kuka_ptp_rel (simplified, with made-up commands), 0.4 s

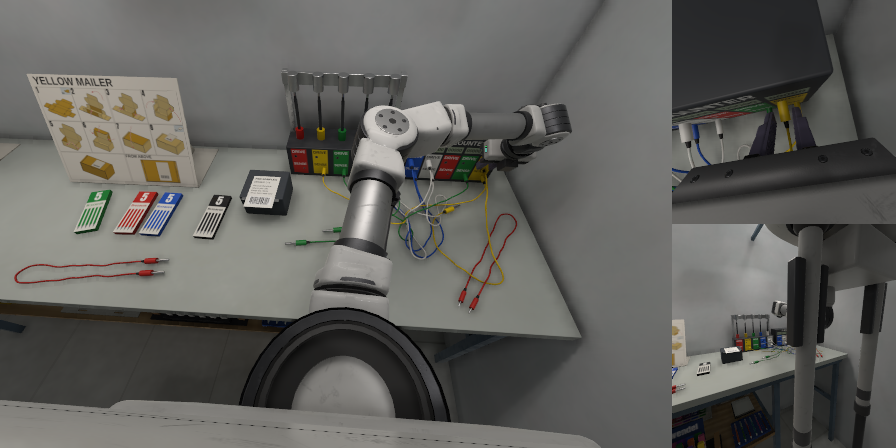R joints 2 98 100 74 108 76 100, 831 -390 96, 49 -1 -87, -1 -100 1, 23. Torso joints 603. Base. Head 4 54. Camera 243 4 585, 59 4 -81, 6 -100 0

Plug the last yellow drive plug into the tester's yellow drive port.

PTP_REL {A1 -13.73, A2 2.38, A3 -4.83, A4 19.51, A5 -1.36, A6 -4.40, A7 11.65}
